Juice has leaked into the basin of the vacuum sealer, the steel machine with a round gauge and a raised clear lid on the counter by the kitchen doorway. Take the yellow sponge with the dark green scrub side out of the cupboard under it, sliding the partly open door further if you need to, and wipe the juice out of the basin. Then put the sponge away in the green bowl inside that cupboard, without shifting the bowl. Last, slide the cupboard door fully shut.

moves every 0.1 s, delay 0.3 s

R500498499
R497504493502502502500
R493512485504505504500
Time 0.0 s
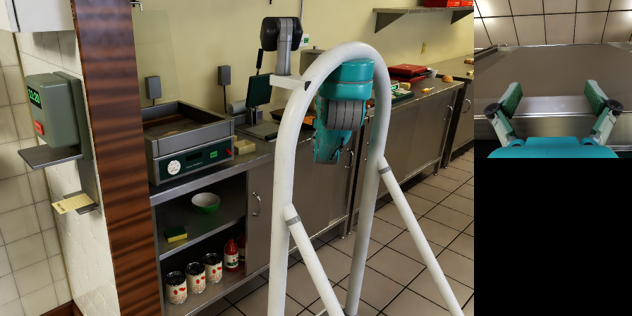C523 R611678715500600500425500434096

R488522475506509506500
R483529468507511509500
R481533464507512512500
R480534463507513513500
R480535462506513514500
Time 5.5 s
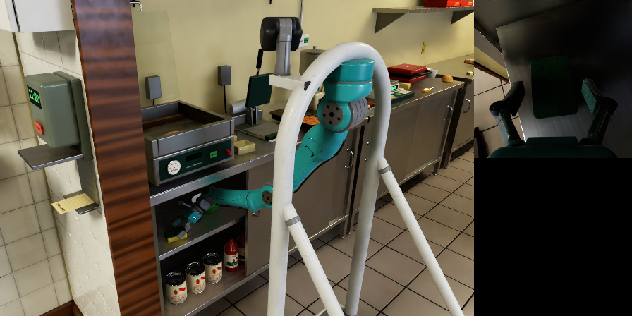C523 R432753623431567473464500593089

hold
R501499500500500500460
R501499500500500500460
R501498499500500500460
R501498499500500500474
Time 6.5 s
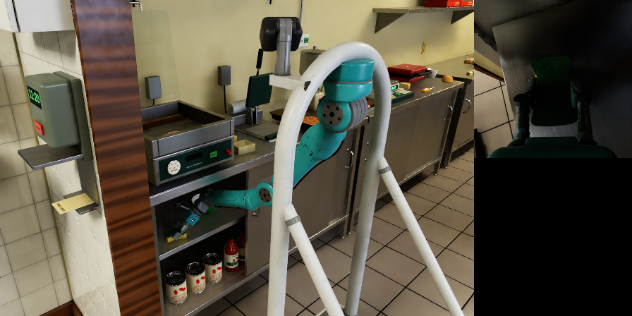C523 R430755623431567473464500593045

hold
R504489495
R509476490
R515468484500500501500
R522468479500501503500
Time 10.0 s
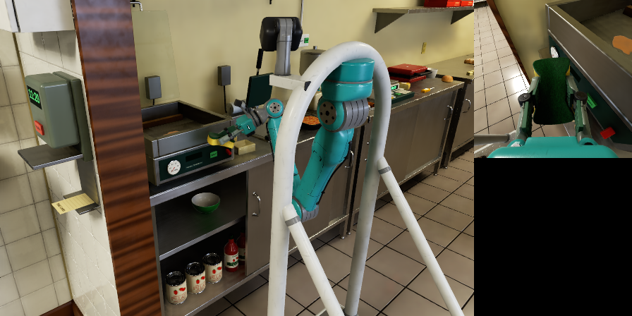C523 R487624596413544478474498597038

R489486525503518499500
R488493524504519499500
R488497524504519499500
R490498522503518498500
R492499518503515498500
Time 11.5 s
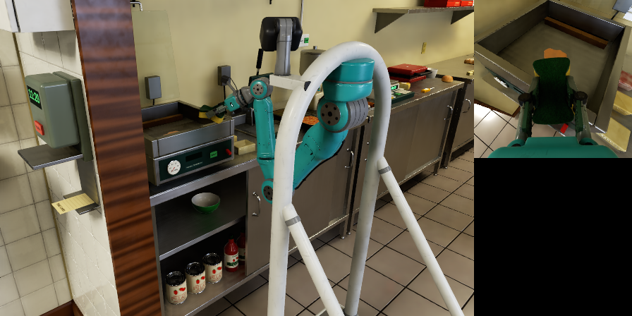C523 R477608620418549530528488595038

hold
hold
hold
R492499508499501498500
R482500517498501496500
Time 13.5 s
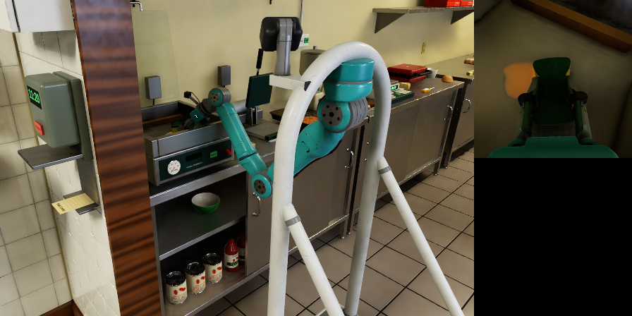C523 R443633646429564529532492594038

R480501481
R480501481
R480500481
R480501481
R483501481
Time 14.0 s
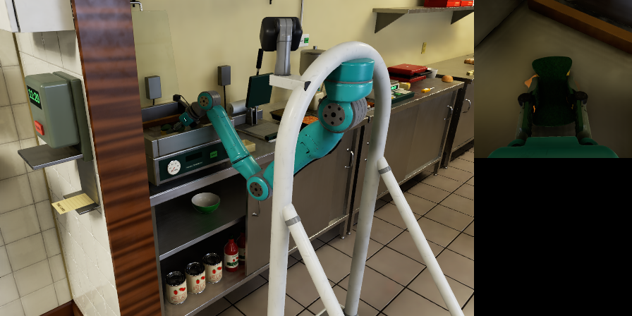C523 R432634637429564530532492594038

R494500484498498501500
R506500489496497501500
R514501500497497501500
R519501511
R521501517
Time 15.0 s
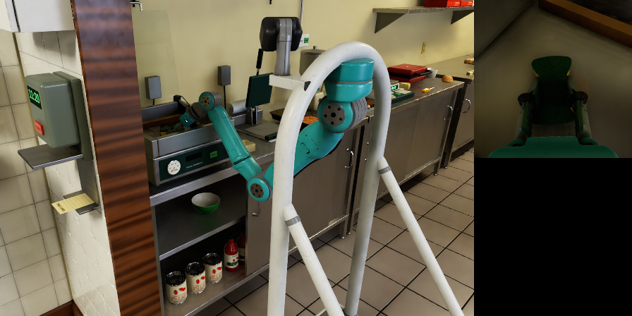C523 R435633635427564525529496596038

R522501518
R522500518
R521500517
R518501515
R512501509
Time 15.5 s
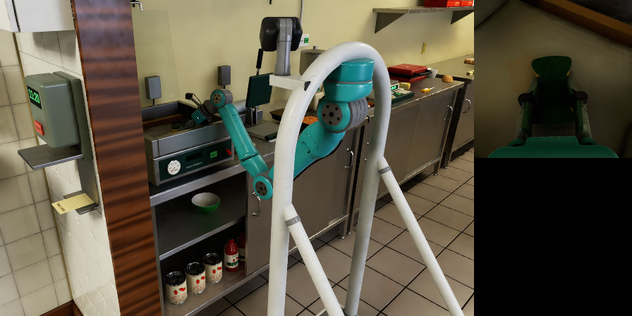C523 R446633645427564525529496596038

hold
hold
hold
R505489496500500501500
R509475492501500502500
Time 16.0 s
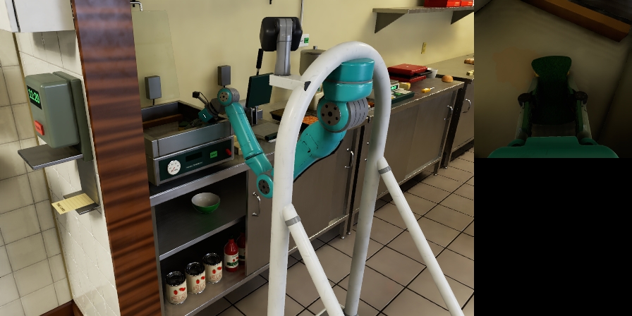C523 R451633649427564525529496596038

R513462487501500503500
R517454483501500504500
R524454480501497505500
R532461479501494505500
R541470478500491506500
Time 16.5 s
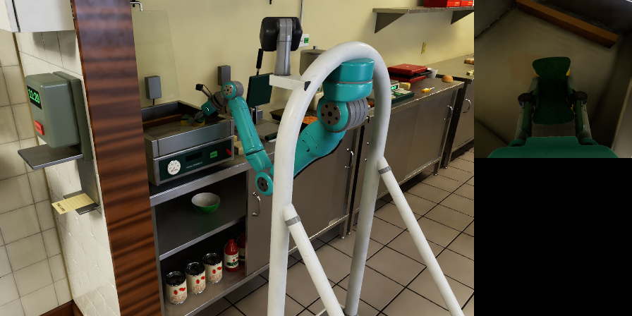C523 R455622645425561525529496596038

R547479478499489507500
R550485477499487507500
R550488477498487507500
R551495476497488507500
R550504475498488507500
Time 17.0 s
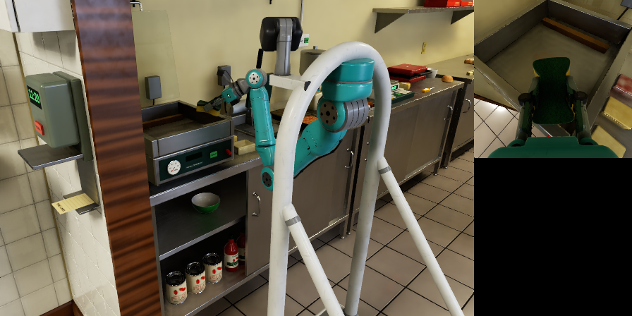C523 R476605634416552515516498599038

R544518475498491506500
R536531477498494504500
R525542480499497503500
R517549484499500501500
R512552485499503500500
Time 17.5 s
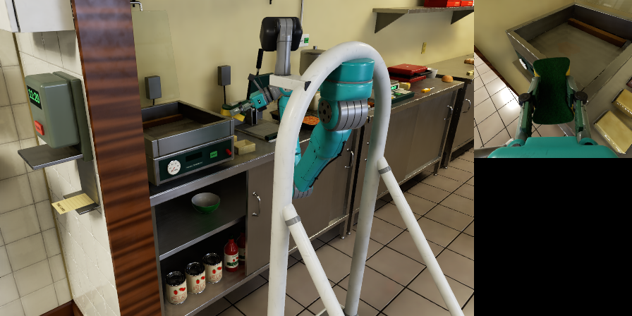C523 R501609621409541498498501600038

R510553486500504500500
R509553487500504500500
R508553488500504500500
R508553488501504500500
R508553487501504500500
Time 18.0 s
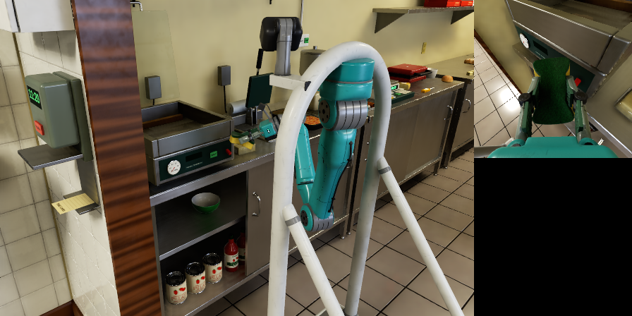C523 R508636613408539500501502600038

R509552487500504500500
R509552488500504500500
R508553490501505500500
R506553491501505500500
R505554495500506500500
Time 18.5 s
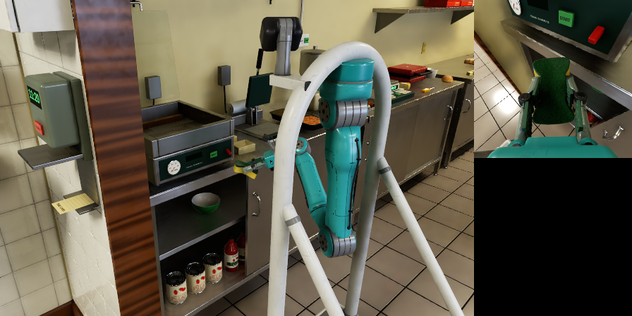C523 R513666606408539507508502600038

R503554499500507500500
R500553505500508500500
R496551512500509500500
R492547521500511499500
R488542530501512499500
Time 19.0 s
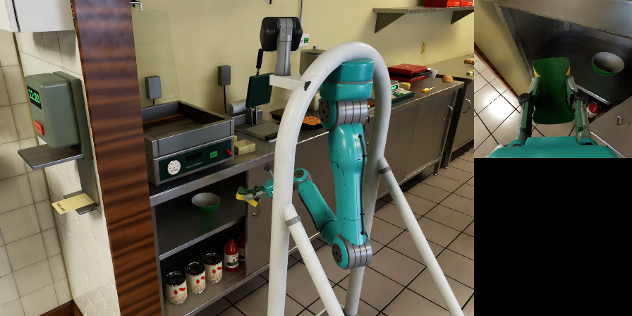C523 R515696604409538517519501598038

R483533537501513499500
R480525543500513498500
R478517547499513498500
R477510550500512499500
R476507551500512499500
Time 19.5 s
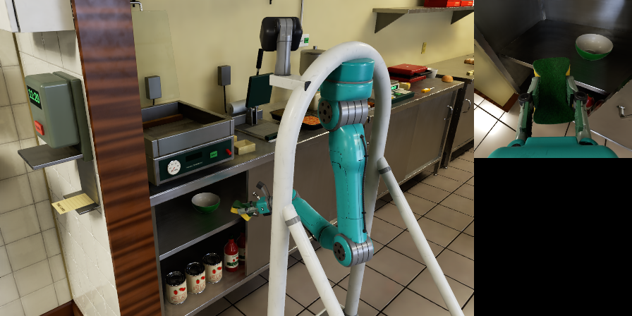C523 R508720619415539536539500592038

R475506551500513499500
R476506549500512499500
R477505546499511499500
R481503539499510499500
R486501529500507500500
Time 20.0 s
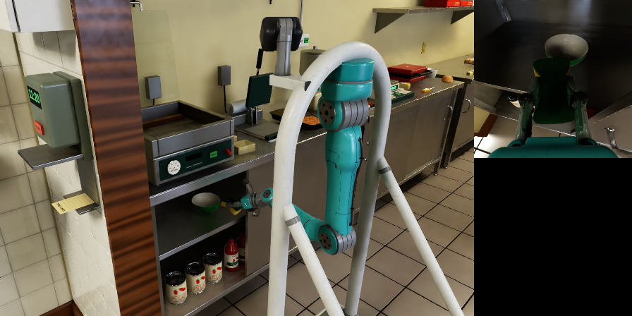C523 R496727646426541553558500581038

R492499515500504500500
R497497505
hold
hold
hold
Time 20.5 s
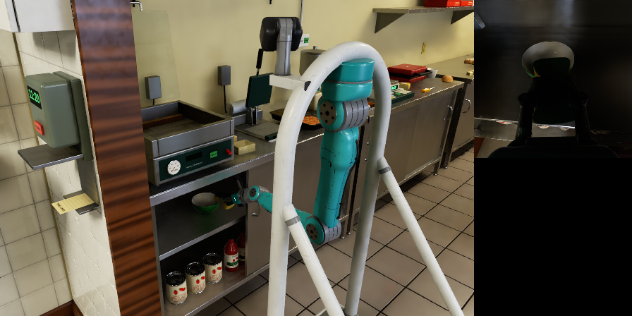C523 R488730661434542562568500573038

hold
hold
R500498500
hold
R500499500
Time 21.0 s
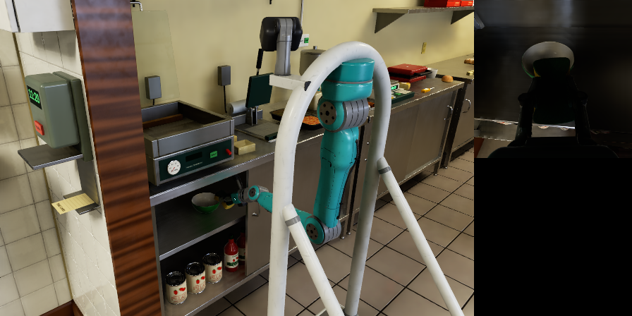C523 R488729661434542562568500573038

hold
hold
R491499506499500499500
R481499513498500498500
R471499520497499497500
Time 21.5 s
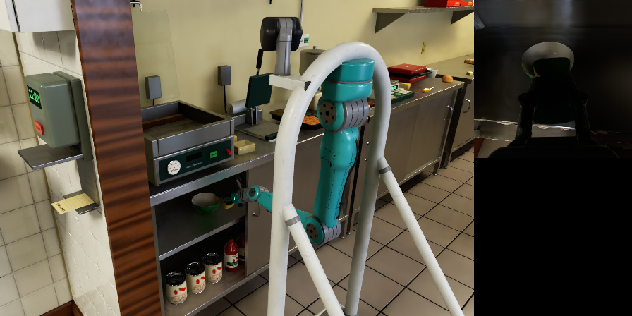C523 R488729662434542562568500573038

R466500524497499497500
R463501527496500496500
R464504525495500495500
R471509519495499495500
R482516513495499494500
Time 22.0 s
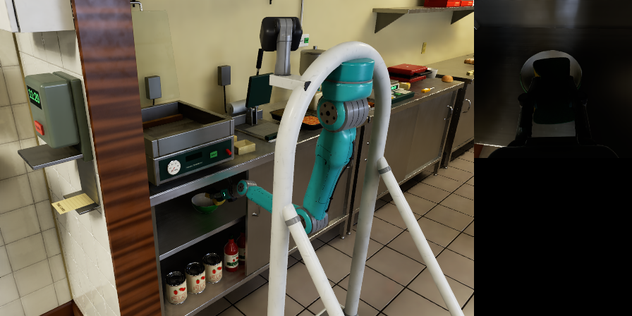C523 R474730672435548559567500574038

R491520507495499494500
R497519502496499495500
R500517499496499496500
R501515499497499496535
R500509500498500497500
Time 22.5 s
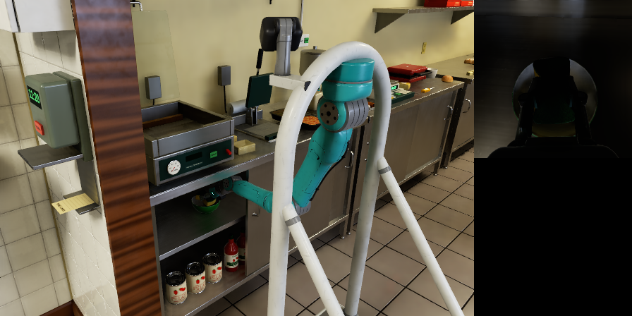C523 R463739680440559553566500575038

R500504500499500499500
R501501499
hold
hold
hold
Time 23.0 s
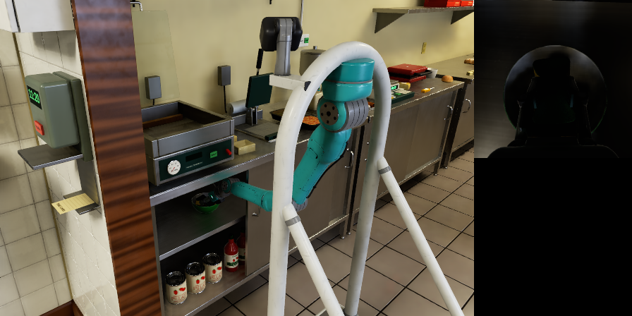C523 R463745680442564550566500575046

hold
hold
R501488499503501503500
R503477497505503506500
R511473488506504506500
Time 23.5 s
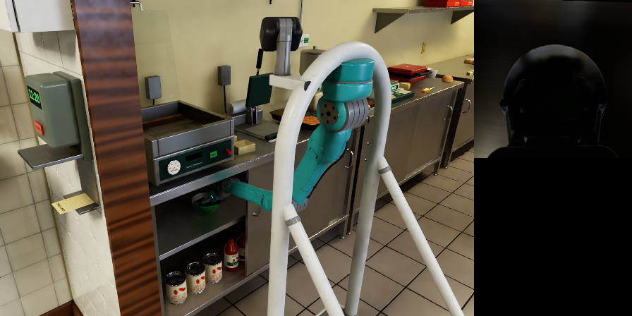C523 R463745680442564550566500575073

R521474478505504505496
R530483469502503502500
R535491464500502499493
R538495462499501498500
R538496462498501498500
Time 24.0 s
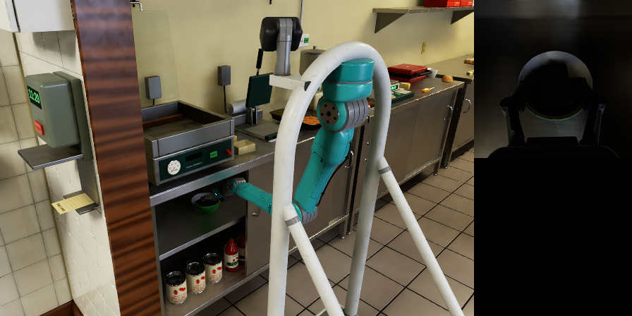C523 R469734673440555558570500572073

R538497462498501497500
R539497461498501497495
R539496462497501498500
R539496464497501498497
R542496467498502497500
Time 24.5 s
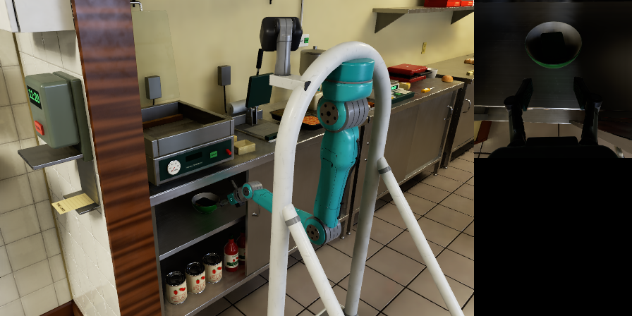C523 R489731652444560558571499570064

R545496471497504497496
R549497483496506497500
R551498496496508497497
R549498511497510498500
R544498522497511498500
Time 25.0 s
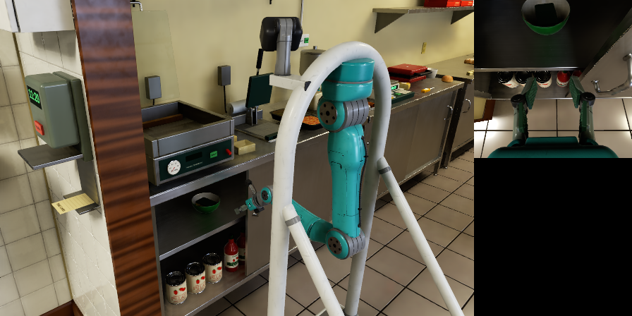C523 R512729635450565557575499567054

R535499523497509498500
R526499518498507498500
R515499509499504499500
R505499503500502500497
hold
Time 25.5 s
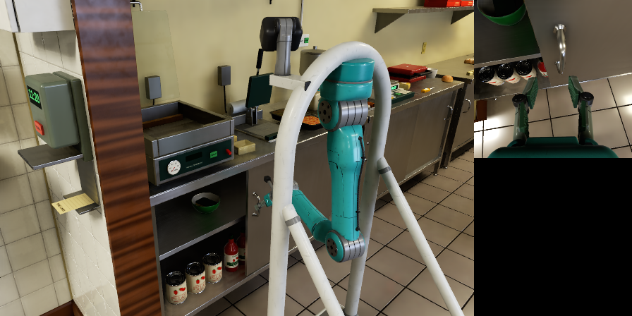C523 R534729642461570560584500554050

hold
hold
hold
hold
R496505506500500500496
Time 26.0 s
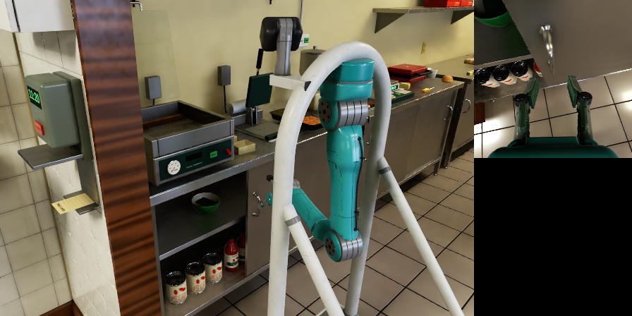C523 R537729644463570561586500552047

R492512513500500500491
R490515516
R490515517500500500496
R490514516
R492511513
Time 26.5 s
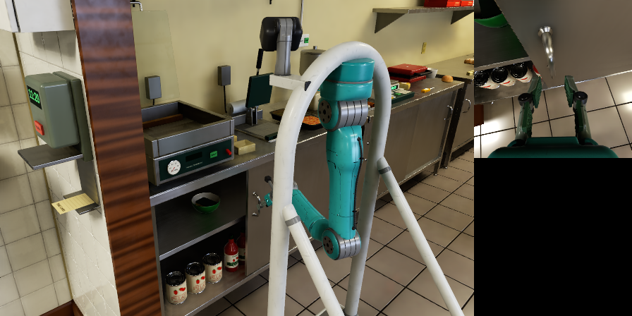C523 R534732647463570561586500552038

R496506507
hold
R500499499
R500499499500500500474
hold
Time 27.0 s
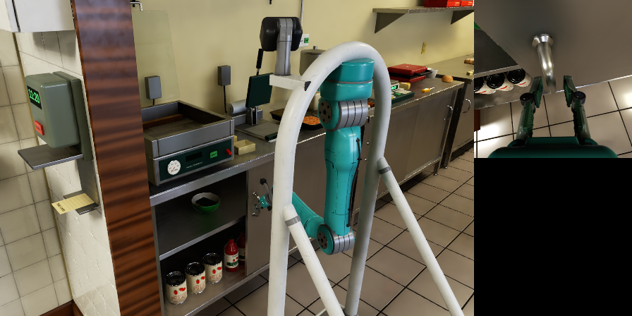C523 R530739654463571561586500552034

hold
hold
hold
hold
R499499498500499500500
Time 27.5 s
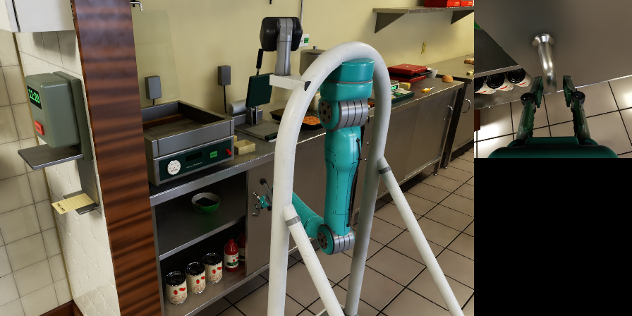C523 R530739654463571561586500552027

R491499491500497500500
R481499483500495500500
R471499474500492499500
R465499468499490499500
R462499465499488500500
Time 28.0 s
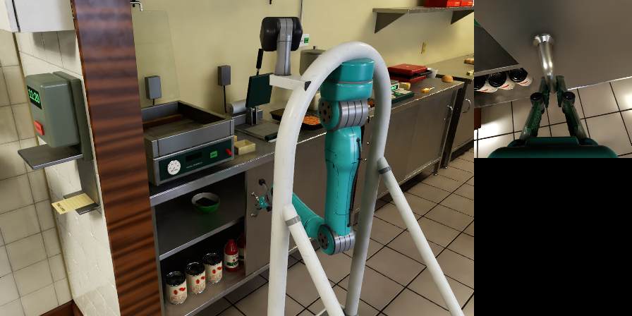C523 R527739652462571560584500554010

R462499465499488500500
R461499464499488499500
R461499464499488499500
R462499464499488500500
R462499464499488500500
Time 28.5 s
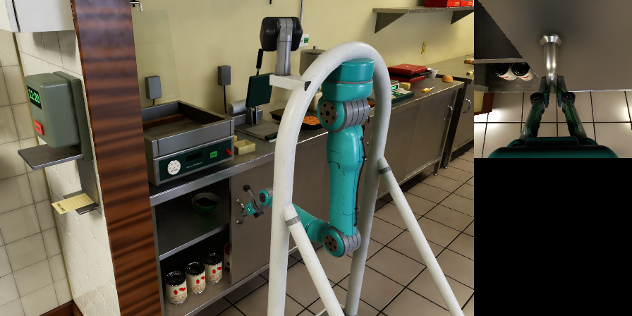C523 R508739635452572551572500569011

R461499464499488500500
R462499464499488500500
R462499464499488500500
R462499464499488500500
R462499464499488500500
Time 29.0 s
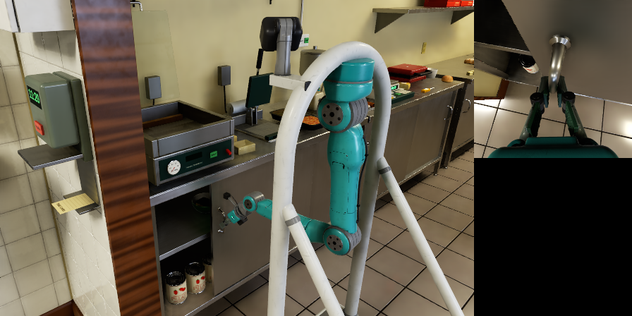C523 R486739616444573539556499583011

R462499464499488500500
R462499464499488500506
R462499464499488500505
R462499464499488499500
R463499465499488499500
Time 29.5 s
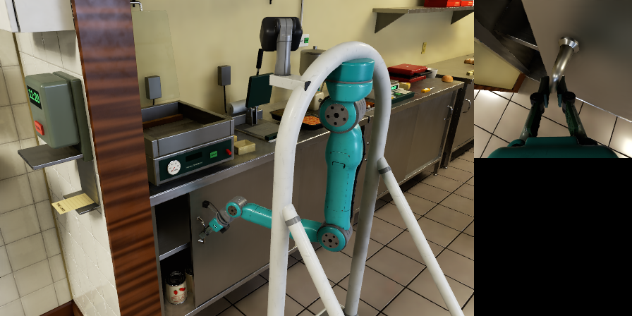C523 R464739597438574526538499593011

R465499466499488500500
R468499469499489500500
R475499475499492500500
R483499482499494500500
R491499490
